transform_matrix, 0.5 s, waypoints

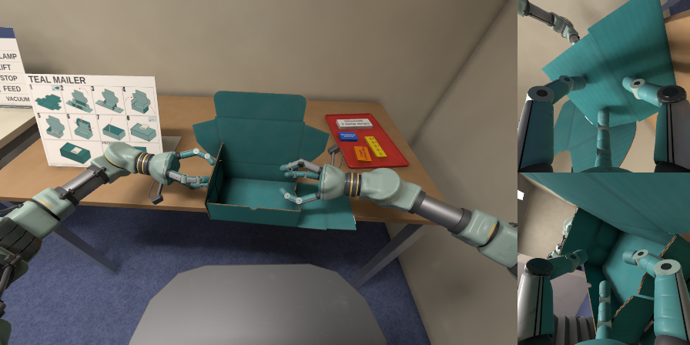R 485 -79 905, 32 93 -20, -6 -19 -98, 54, tips 0 -33 146, 30 20 147, -30 20 147. L 496 139 906, -10 -98 -17, 1 17 -99, 57, tips 0 37 146, 31 -18 147, -32 -18 147. Base. Head -1 47. Camera 100 1 1340, 68 -1 -73, -1 -100 0
right matrix: 0.946 -0.060 0.318 0.485 -0.323 -0.187 0.928 -0.079 0.004 -0.981 -0.196 0.905; gripper: 0.054; thumb: 0.000 -0.033 0.146; index: 0.030 0.020 0.147; middle: -0.030 0.020 0.147
left matrix: -0.995 0.009 -0.102 0.496 0.102 0.168 -0.981 0.139 0.009 -0.986 -0.168 0.906; gripper: 0.057; thumb: 0.000 0.037 0.146; index: 0.031 -0.018 0.147; middle: -0.032 -0.018 0.147
base: 0.000 0.000 0.000
head: -0.009 0.821

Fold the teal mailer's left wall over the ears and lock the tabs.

right matrix: 0.949 -0.056 0.310 0.483 -0.315 -0.165 0.935 -0.078 -0.001 -0.985 -0.174 0.890; gripper: 0.078; thumb: 0.000 -0.036 0.146; index: 0.042 0.043 0.146; middle: -0.037 0.032 0.146
left matrix: -0.995 0.009 -0.102 0.497 0.102 0.173 -0.980 0.139 0.009 -0.985 -0.173 0.901; gripper: 0.056; thumb: 0.000 0.036 0.146; middle: -0.032 -0.018 0.146
